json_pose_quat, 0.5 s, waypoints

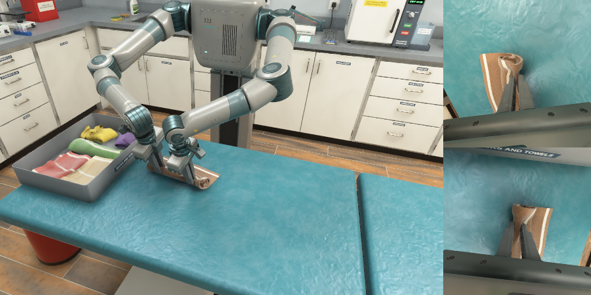R 592 -81 32, -28 3 -96, -95 12 29, 15. L 613 60 33, -28 4 -96, 95 -12 -28, 7. Base. Camera 1352 409 724, -79 -25 -56, -32 95 3
{"right": {"position": [0.592, -0.081, 0.032], "rotation": [0.097, 0.655, -0.741, -0.107], "gripper": 0.015}, "left": {"position": [0.613, 0.060, 0.033], "rotation": [0.110, -0.743, -0.654, 0.093], "gripper": 0.007}, "base": [0.000, 0.000, 0.000]}

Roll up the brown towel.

{"right": {"position": [0.584, -0.081, 0.058], "rotation": [-0.039, 0.664, -0.746, 0.045], "gripper": 0.010}, "left": {"position": [0.604, 0.061, 0.061], "rotation": [-0.045, -0.746, -0.664, -0.042], "gripper": 0.006}}
